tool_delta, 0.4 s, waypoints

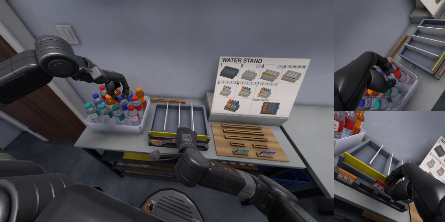R 51 475 249, -2 96 28, 11 -28 95, 0, tips 15 40 124, 23 55 125, 6 54 125, -11 42 56, -22 42 51. L -191 305 356, 0 100 0, -51 0 -86, 15, tips 15 -32 125, 24 -62 125, 7 -62 126, -10 -40 66, -21 -39 59. Base. Head 19 45. Camera 586, -1 74 67, 100 1 0

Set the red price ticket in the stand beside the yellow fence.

R533498522499500500500t502514495i499493497m499492496r500500500l500500500 L500500500500500500499t500499500m500500500l499500500 B500500500
